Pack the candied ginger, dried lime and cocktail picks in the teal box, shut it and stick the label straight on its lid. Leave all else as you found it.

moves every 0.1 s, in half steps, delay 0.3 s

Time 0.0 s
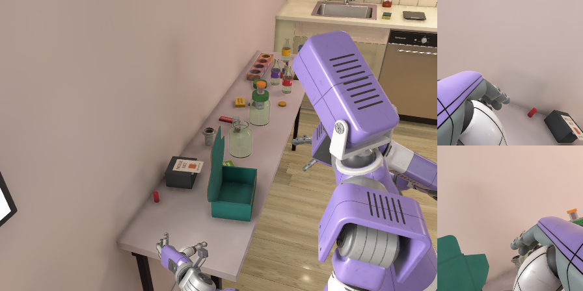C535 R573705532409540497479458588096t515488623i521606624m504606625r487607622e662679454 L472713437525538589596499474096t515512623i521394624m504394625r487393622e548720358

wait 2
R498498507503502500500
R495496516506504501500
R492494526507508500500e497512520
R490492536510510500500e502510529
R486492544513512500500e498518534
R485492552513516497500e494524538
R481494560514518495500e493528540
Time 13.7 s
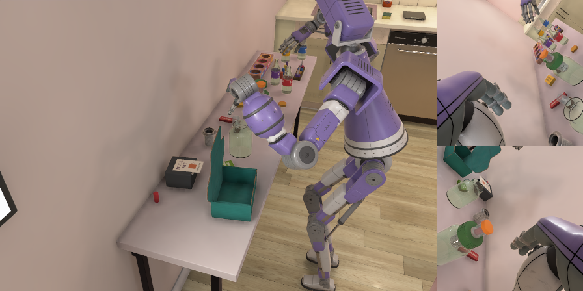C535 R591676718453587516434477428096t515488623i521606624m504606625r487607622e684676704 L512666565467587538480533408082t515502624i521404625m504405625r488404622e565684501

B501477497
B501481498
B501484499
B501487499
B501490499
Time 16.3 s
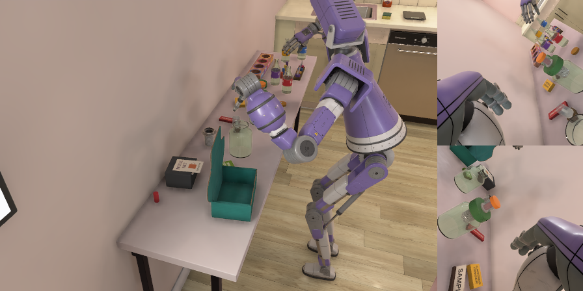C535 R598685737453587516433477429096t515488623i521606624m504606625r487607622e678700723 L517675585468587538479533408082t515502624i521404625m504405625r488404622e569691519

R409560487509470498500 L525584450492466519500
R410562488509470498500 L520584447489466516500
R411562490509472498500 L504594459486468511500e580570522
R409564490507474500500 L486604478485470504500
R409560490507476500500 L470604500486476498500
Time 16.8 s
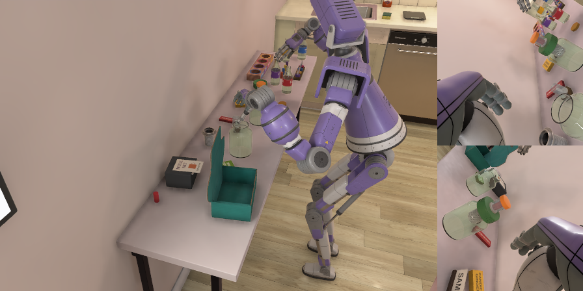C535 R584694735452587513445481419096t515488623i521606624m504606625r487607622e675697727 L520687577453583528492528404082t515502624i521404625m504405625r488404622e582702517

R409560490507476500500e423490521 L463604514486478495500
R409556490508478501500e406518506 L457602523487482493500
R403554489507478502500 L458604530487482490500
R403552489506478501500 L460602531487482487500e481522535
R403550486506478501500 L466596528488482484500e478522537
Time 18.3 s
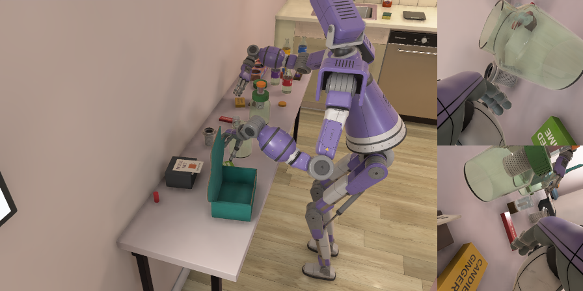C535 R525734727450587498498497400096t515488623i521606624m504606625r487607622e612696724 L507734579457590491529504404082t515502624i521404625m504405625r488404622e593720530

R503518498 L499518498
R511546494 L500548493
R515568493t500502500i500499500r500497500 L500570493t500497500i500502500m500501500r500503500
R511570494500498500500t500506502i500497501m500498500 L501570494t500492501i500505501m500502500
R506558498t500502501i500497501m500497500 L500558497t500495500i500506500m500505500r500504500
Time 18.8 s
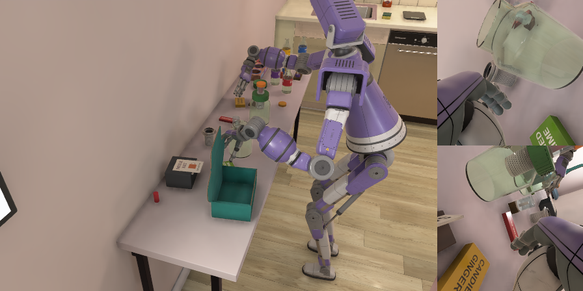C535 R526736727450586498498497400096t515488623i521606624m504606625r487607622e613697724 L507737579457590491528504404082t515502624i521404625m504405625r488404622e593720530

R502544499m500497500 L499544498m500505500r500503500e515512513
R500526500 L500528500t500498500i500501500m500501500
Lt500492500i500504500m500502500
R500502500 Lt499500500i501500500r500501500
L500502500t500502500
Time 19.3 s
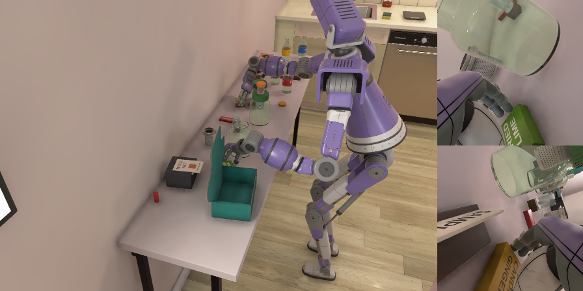C535 R528751726450586497499497400096t515491624i521602625m504603625r488604622e614701721 L507752578457590491529504404071t515496624i521411625m504409625r488409622e598723532

Rt500506500i500495500m500495500r500495500 Lt500497500i500504500m500505500r500505500
Lt501496500m500505500r500505500
Rt500506500i500496500m500495500r500495500 Li500506500m500505500r500505500
Rt500505500i500496500m500495500r500495500 Lt501496500i500505500m500505500r500505500
Rt500506500i500496500m500495500r500495500 Lt501496500i500505500m500505500r500505500
Rt500501500i500501500m500495500r500495500 Lt501496500i500505500m500505500r500505500
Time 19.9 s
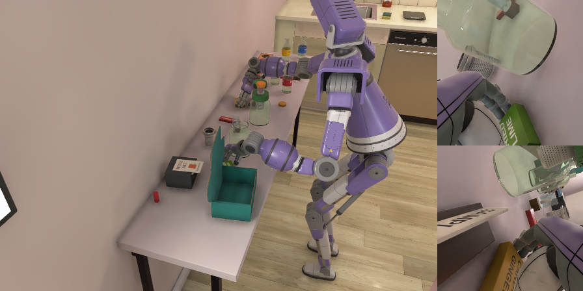C535 R528752726450587498499497400088t515496624i521598626m504599625r488600622e613702720 L507752578457590491529504404063t514492624i521415625m504414625r488414622e599723533

Rt500505501i500499500m500499500r500496500 Lt501500500i500505500m500505500r500505500
Rt500510501i500496501m500499500 Lt501497500i500501500m500501500r500505500
Rt500515501i500493501m500498500 Lt501492500i500503500
Rm500496500 Lt501486499i500504499m500501499
Ri500493501m500495500r500499500 Lt501487499i500505499m500502499
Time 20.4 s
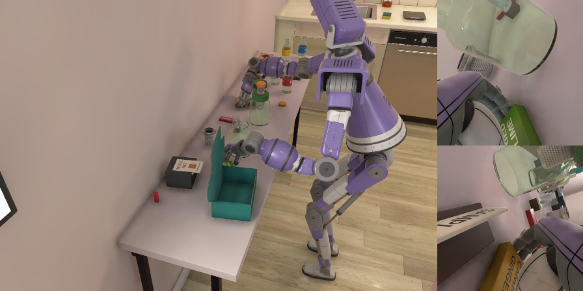C535 R528752726450587498499497400083t516498624i521596626m504595625r488593622e613702720 L507752578457590491529504404055t514490624i521420625m504420626r488421622e599723533

Lt501488499i500507499m500505499r500502500
Li500508500m500506499
hold
Lt502488499
R500488500 L500488500
R500464500 L500464500
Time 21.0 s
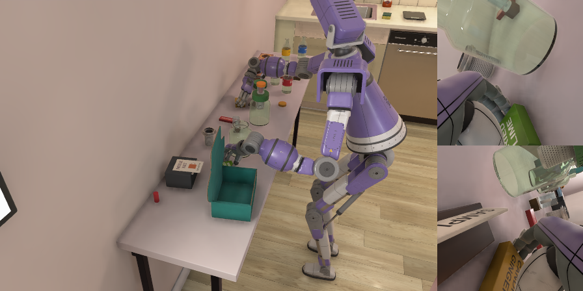C535 R528752726450587498499497400080t515501624i521596626m504596625r488591622e613702720 L507752578457590491529504404053t514488624i521420625m504420625r488425622e599723533

R502434499 L504434499500502500500
R503412498500502500500 L514416499500508500500
R515404491500504500500 L538418494497514500500t499488499r500501500e496476468
R533406480500504500500e547486532 L566434484496520501500e525476460
R547414469500504500500 L583452467497522500500e551476455
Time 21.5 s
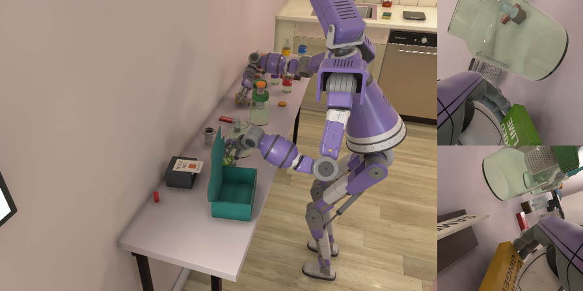C535 R528745726450587498499497400080t515501624i521596626m504596625r488591622e615701722 L507746578457590491528504404053t515488624i521421626m504420625r488425622e597722531

R552416463 L581456445497524500500e560472454
R552420460500502500500 L557462423499522498500e549470459
R552420460502502499500 L529466407499520498500e532470466
R552422460 L503472396500518497500
R551420458500502500500 L484478391502518499500
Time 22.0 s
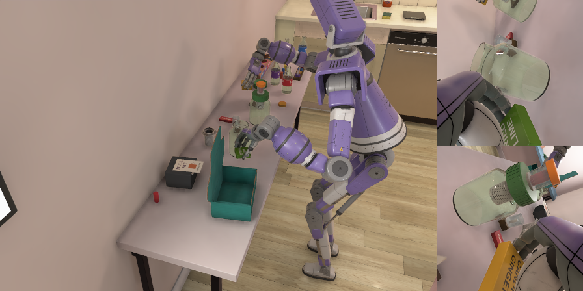C535 R536722720450586500495498400080t515501624i521595626m504596625r488591622e626697729 L523729571455589496512502401053t514488624i521421626m504420625r488425622e604715521

R551420458500502500500 L467486392500516500500
R551422458500502500500 L455496399500516500500
R554420459500502500500 L448508403502516499500
R555424460502502499500 L447528412503520498500
R547438469 L458530432502516499500
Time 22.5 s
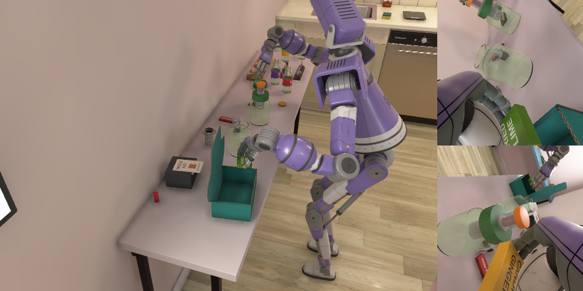C535 R551699708450586503493499400080t515501624i521595626m504596625r488591622e636692734 L522722544456590505494502400053t514488624i521421626m504420625r488425622e606707513

R525470483 L479518466500508500500
L497506492
hold
R498500501 L500500500
hold
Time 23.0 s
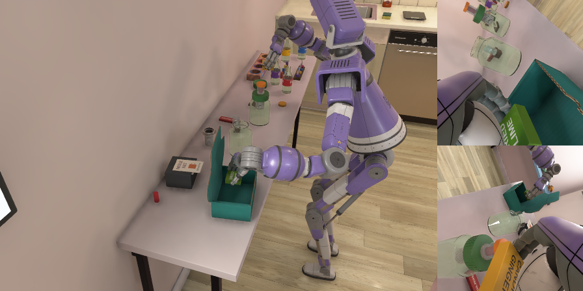C535 R561685701450587505492501400080t515501624i521595626m504596625r488591622e641685738 L513727528458590513481505402053t514488624i521421626m504420625r488425622e594699510

hold
R497498500 L498502501
hold
hold
hold
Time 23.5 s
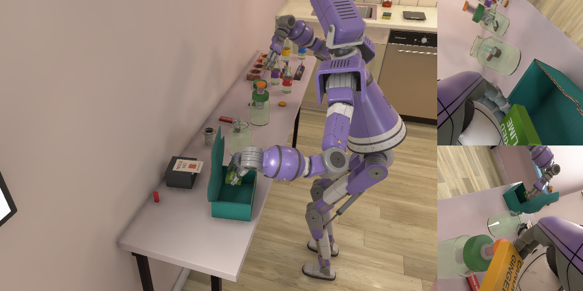C535 R561685701450587504492500400080t515501624i521595626m504596625r488591622e640685738 L513727528458590512482504402053t514488624i521421626m504420625r488425622e595699510

L499526498
L499552496
L499570496
L499572498
L500572500
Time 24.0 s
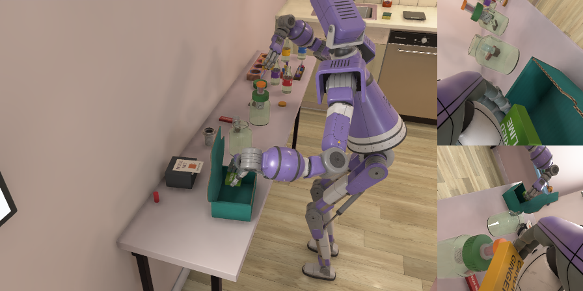C535 R561685701450587504492500400080t515501624i521595626m504596625r488591622e640685738 L512731528458590512482504402053t514488624i521421626m504420625r488425622e594699510

L501568502
L500552500
L500532500t500491499i500505499m500503500
L500514500t500497500i500502500m500501500
Lt500501500i500499500m500499500r500499500
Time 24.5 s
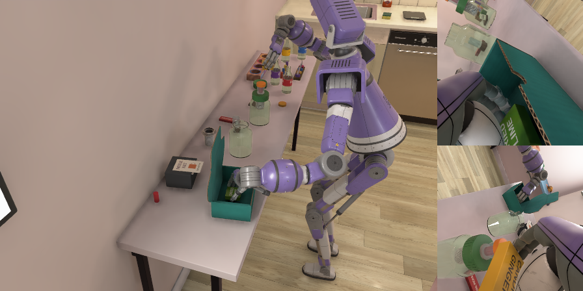C535 R561685701450587504492500400080t515501624i521595626m504596625r488591622e640685738 L512747528458590512482505402053t514488624i521421626m504420625r488425622e595705514

Lt500501500i500499500m500499500r500498500
Lt500501500i500498500m500498500r500497500
Lt500502500i500498500m500497500r500497500
Lt500505500i500494500m500494500r500493500
Li500494500r500489500
Lt501502500
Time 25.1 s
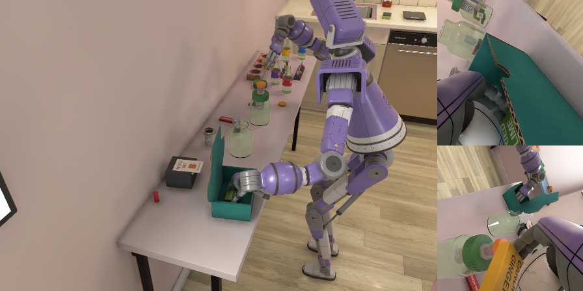C535 R561685701450587504492500400080t515501624i521595626m504596625r488591622e640685738 L512751528458590512482504402057t514490624i521419625m504418625r488424622e595706515

hold
hold
hold
L500472500
L500442500
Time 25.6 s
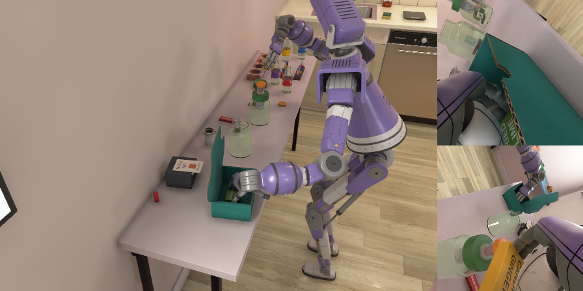C535 R561685701450587504492500400080t515501624i521595626m504596625r488591622e640685738 L512751528458590512482504402067t515494624i521412626m504413625r488412622e595706515

L500412500
L501398504
L502392516500506497500
L506402534498510494500t500497500i500502500m500502500r500503500
L508418560497510492500t500496500m500501500
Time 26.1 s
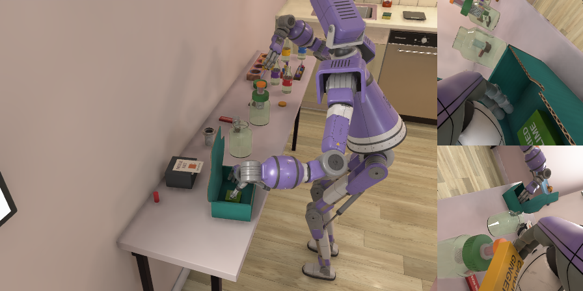C535 R561685701450587504492500400080t515501624i521595626m504596625r488591622e640685738 L512738528458590512482504402067t515494624i521412626m504413625r488412622e595704513

L511434583497510492500t500491500i500504500m500502500r500505500
L514450597500510493500t500496500i500504500m500504500
L514458603501508494500t500497500i500502500m500502500
L511466605499508496500t500494500i500504500m500504500
L510470608499506496500t500501500i500501500m500501500
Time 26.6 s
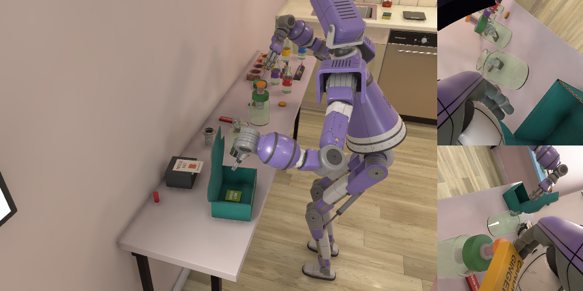C535 R561685701450587504492500400080t515501624i521595626m504596625r488591622e640685738 L515717542463592512475503403058t515488624i521415626m504414625r488416622e591696509

L507476608499506496500
L506482609502506496500
L504486610502506496500
L503488612500504497500
L501490610500504497500
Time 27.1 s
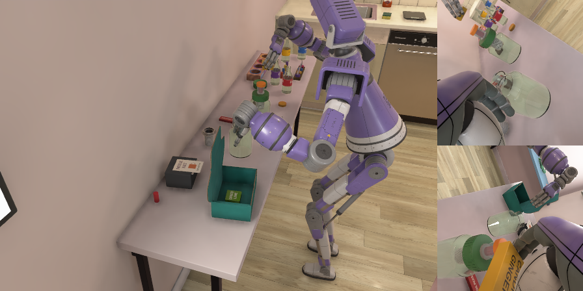C535 R561685701450587504492500400080t515501624i521595626m504596625r488591622e640685738 L518709569468594512469502405055t515487624i521418626m504418625r488417622e583692510

L499494614500504497500
L498498615500504497500
L498500612500504497500
L497502611499504496500
L495504612499504496500
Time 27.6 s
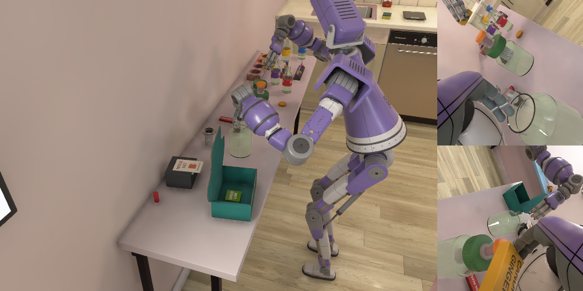C535 R561685701450587504492500400080t515501624i521595626m504596625r488591622e640685738 L519707597472595512466502406055t515488624i521418626m504418625r488417622e568692521

L494508613499504496500
L493512609500502497500
L490516609500502497500
L489520610499502496500
L486524607499502496500
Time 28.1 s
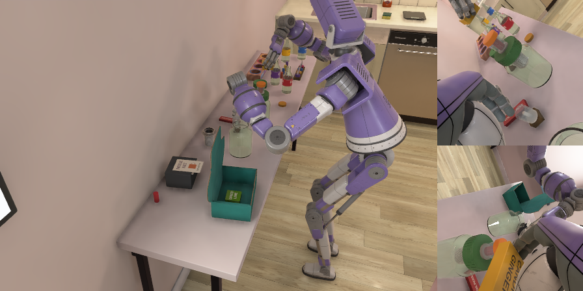C535 R561685701450587504492500400080t515501624i521595626m504596625r488591622e640685738 L518708626476596512462502407055t515488624i521418626m504417625r488417622e553697544

L485528608499502496500
L484534603499502496500
L482540602499502496500
L482548597501502494500
L480558591500502493500
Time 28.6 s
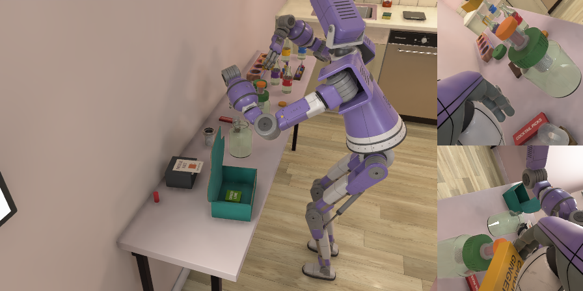C535 R561685701450587504492500400080t515501624i521595626m504596625r488591622e640685738 L516713651480597511461502408055t515488624i521418626m504417625r488417622e547698568

L479574577498502494500
L482580559498502494500
L490558533499500496500
hold
hold
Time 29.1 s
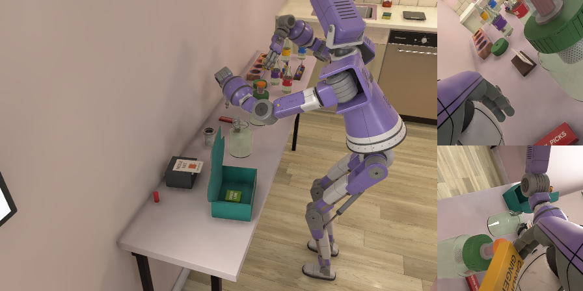C535 R561685701450587504492500400080t515501624i521595626m504596625r488591622e640685738 L512726675487599509459503409055t515488624i521418626m504417625r488417622e547695592

hold
L501536494
Rt500511501i499493501m501495501 L504568492t500498500i500502500m500503500r500503500
L504582492t500496500m500501500
R500500500 L502568496t500498500i500502500m500502500r500502500
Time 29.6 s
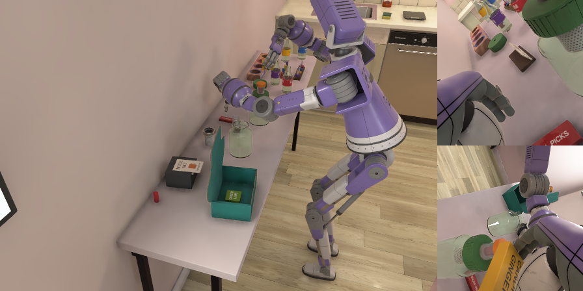C535 R561685701450587504492500400080t515501624i521595626m504596625r488591622e640685738 L511734679488599508459503409055t515488624i521418626m504417625r488417622e549694598

L502554499r500504500
L500538500t500495500i500503500m500503500
L498518501t500498500r500502500
Lt500498500m500501500r500501500
Lt500493499i500504499m500503499
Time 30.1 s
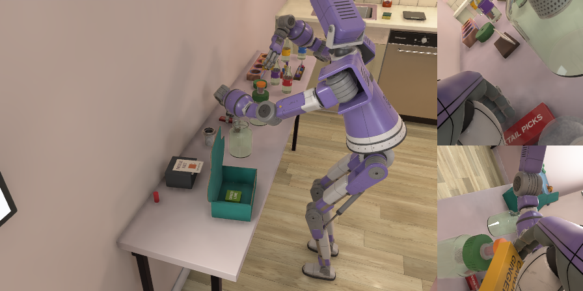C535 R561685701450587504492500400080t515501625i521595626m505596626r488591622e640685738 L512751678489599508459503409051t515486624i521420626m504420626r488422622e552700598

Lt500490499i500506499m500504499r500505500
Lt501489498i500506499m500504499r500505500
Lt501491499i500505500m500504500r500506500
Lt501493499i500505500m500504500r500505500
Lt500494499i500505500m500504500
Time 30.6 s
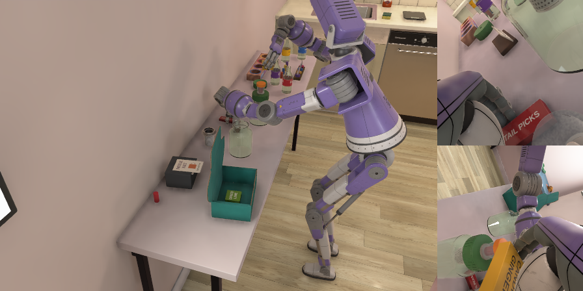C535 R561685701450587504492500400080t515501625i521595626m505596626r488591622e640685738 L511752678488599508459503409037t515477624i521427625m504425625r488426622e553700599

Lt500494499i500506499m500504500r500502499
Lt500493499r500502499
Lt500492499i500506499m500503500
Lr500501500
Lt500491498i500506499m500503499
Lt500490498i499507499
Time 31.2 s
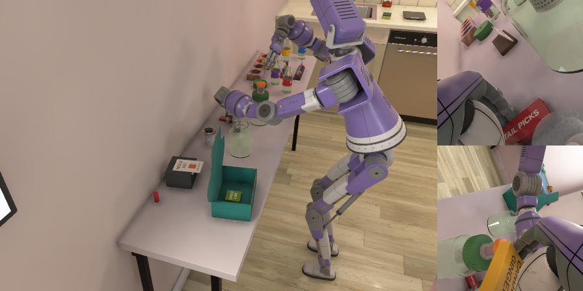C535 R561685701450587504492500400080t515501625i521595626m505596626r488591622e640685738 L511752678488599508459503409028t516473623i521430625m504430625r488430621e553700599

R500494500 L499494498m500504499
R502476499501500502500e503480498 L497474500e509478508
R502456499e504460495 L496452501501500502500e517454519
R503440500501502504500e504448492 L496434505502500503500e521432524
R502444499e503450490 L500444500e523432523
R500448500e501450489 L500448500e522424526
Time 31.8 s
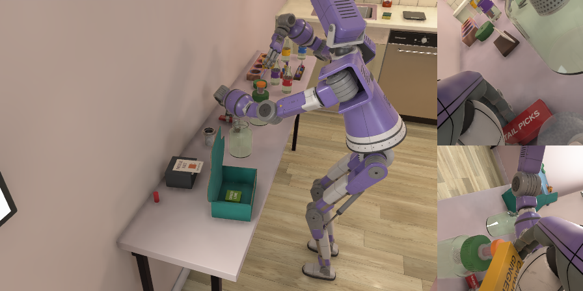C535 R561682701449586505492501400080t515501625i521595626m505596626r488591622e640684738 L511749678488599509459503409027t515473624i520431625m504431625r488431622e553699599

R498462501e505456486 L502464499e522410536
R498484501499500496500e509466483 L503486498499500498500e520372558
R498502501 L510506497498500497500e512398551
Rt501511501m499495500 L516514501e505454526
Le499500506
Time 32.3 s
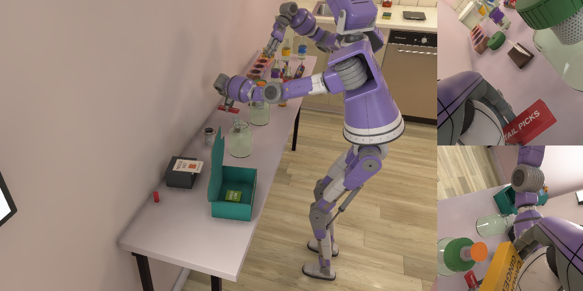C535 R561669701448586505491501400080t515501625i521595626m505596626r488591622e641671735 L510736678487599509459503409027t515473624i520431625m504431625r488431622e558679606

R499492498
hold
R502502499 L496494498e501514494
R506510498 L496480495501500502500
R512520496 L498466491
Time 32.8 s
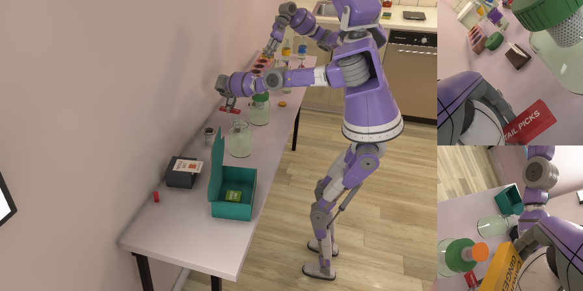C535 R561670701450586505491500400080t516501625i520595626m504595626r488591622e641669734 L512737678489599508459503409027t515473624i520431625m504431625r488431622e560666613

R514524495 L504462489501502502500
R515524496500498500500 L503460490502502503500e501530472
R513526497t499512500i500494501 L503462490e496522468
R518538494 L505448476504502505500e494530449
R528556491 L511428456506502508500e495540431
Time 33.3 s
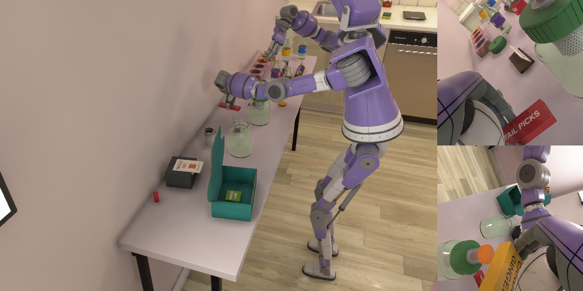C535 R563674700450586505491500400080t516501625i520595626m504595626r488591622e645671734 L512731676487599509459503409027t515473624i520431625m504431625r488431622e562677608

R528550491 L522424433507504510500e498548413
R515526493 L528430418507504510500e496538397
L528444408506504511500e493526382
L527452401506504511500e499518384
R500500500499500498500 L529458397506506511500
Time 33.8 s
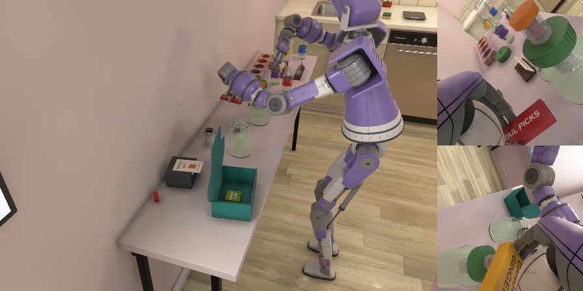C535 R568685699450586504492500400080t515501624i520595626m504596626r488591622e655674733 L515715666481597514457504410027t515473624i520431625m504431625r488431622e561686593

L528460398506506511500
L526462396504506512500
L523464396504506512500
L521460396503506510500
R500498500 L522460397503506510500
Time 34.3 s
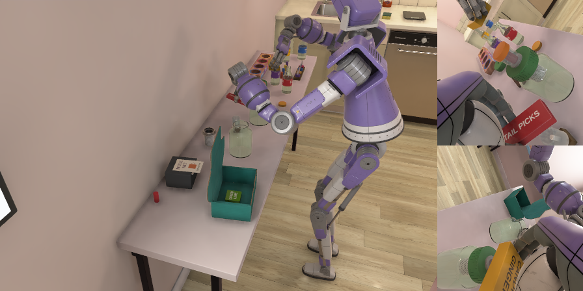C535 R568685698450587504492500400080t515501624i520595626m504596626r488591622e655674733 L521703641471594520452504412027t515473624i520431625m504431625r488431622e562692565

L521458396503506510500
L521458396505508509500e531488423
L520456399505508509500
L523452399503508510500
L517462427502506509500
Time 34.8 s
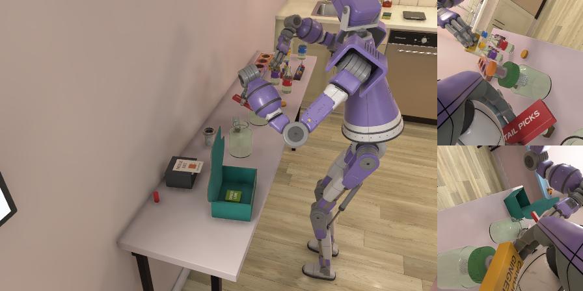C535 R568685698450587504492500400080t515501624i520595626m504596626r488591622e655674733 L527694617464590524448502415027t515473624i520431625m504431625r488431622e569691542

L508480461501504504500t500489497i500507498m500502499r500500501
hold
hold
Lr500502499
hold
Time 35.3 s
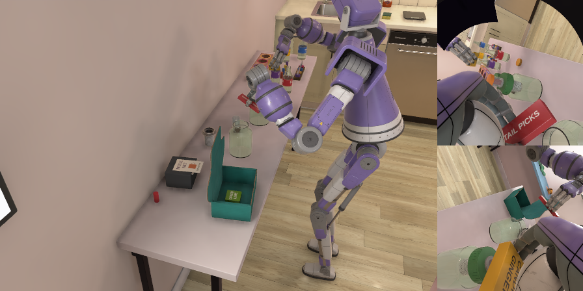C535 R568685698450587504492500400080t515501624i520595626m504596626r488591622e655674733 L532685597459586529442500418027t515473624i521431625m504430625r488430622e576687528

Rt498511501i501493501m501496500
R501500502
hold
Lm500503500r500500501
Rt501512501
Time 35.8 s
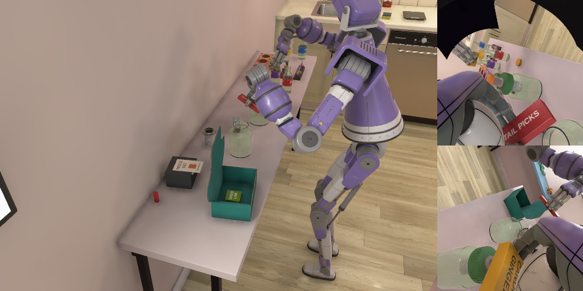C535 R568685698450587504492500400080t514501624i521595626m504596626r488591622e655674733 L531685597459587529443500418027t515473624i521431625m504430625r488431622e576687528

hold
Lt501490497r500503499
Rt502512501i499494501 B500502500
B499505501
L499500498 B499509502
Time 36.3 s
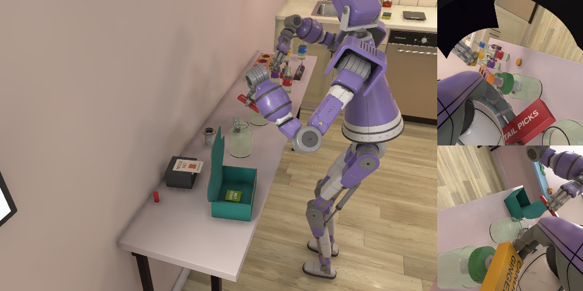C535 R568685699450587504492500400080t514501625i522595626m505596626r488591622e655674733 L531685597459587529443500418027t515473624i521431625m504430626r488430623e576687528

B499512503
B498515504
B498519504
B497522505
B497525506
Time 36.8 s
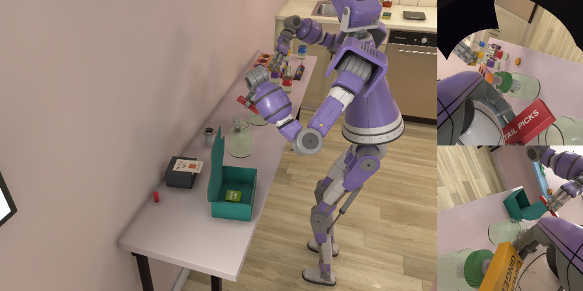C535 R567685694450587504492500400080t515501625i521595626m504596626r488591622e654674730 L530685593459587528443500418027t515473624i521431625m504431626r487431622e575687525

B497528507
B497530507
R499500498 B496532507
B496534507
B496536508
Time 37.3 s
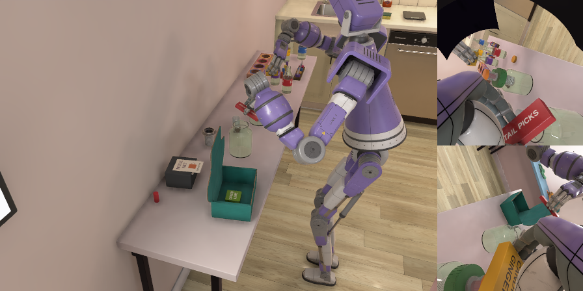C535 R563685681450587503495500400080t515501625i521595626m504596626r488591622e649674719 L528685578458587528445500417027t515473624i521431625m504431626r487431622e574687512

B496538509
B495540509
B495541509
B495541509
B495541510
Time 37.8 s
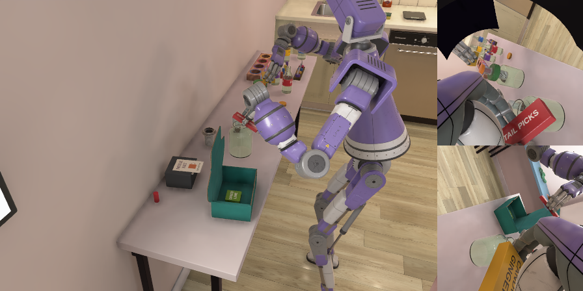C535 R557685660450587501497500400080t515501625i521595626m504596626r488591622e642674701 L525685557457587526447500415027t515473624i521431625m504431626r487431622e573687493

B495542510
B495542510
B495542509
B495541509
Rt501511500m499495500 B495540509
